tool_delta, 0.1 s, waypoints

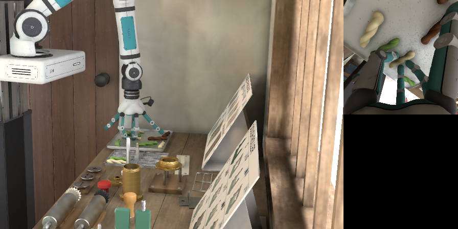R -142 583 2034, 0 100 0, -19 0 -98, 25, tips 0 -20 147, 111 -36 131, 12 16 147, -12 17 147, -111 -36 131. Base. Camera 1423, 1 24 97, 100 -2 0

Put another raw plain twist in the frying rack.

R499501500500500500489t500506500i502499498m497496500r503496500l498499498
